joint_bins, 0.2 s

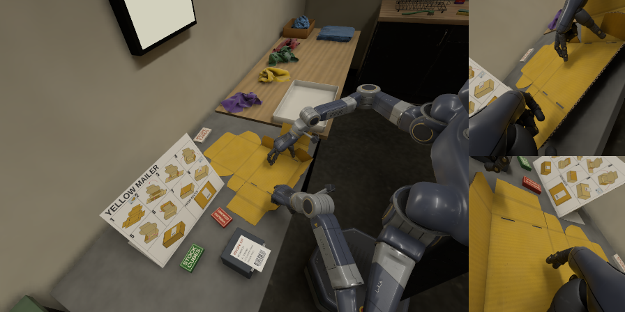R joints 31 82 -90 86 81 -50 1, 541 -16 45, 2 2 -100, 59 81 3, 96, tips 15 -13 123, 24 106 124, 6 106 125, -10 40 66, -21 39 60. L joints 83 71 -91 130 55 -60 27, 416 209 72, 13 -5 -99, -92 36 -14, 25, tips 16 -19 107, 16 -74 108, 7 -44 74, -10 -40 66, -21 -39 59. Torso joints 476. Base. Camera 250 651 834, 46 -52 -72, -80 -59 -8

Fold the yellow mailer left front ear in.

127 122 124 126 123 132 127 255 128 128 128 128 128 128 128 128 128 128 128 128 128 128 128 129 123 121 125 121 132 126 41 129 122 127 130 135 126 127 128 125 128 128 126 128 128 126 128 128 128 128
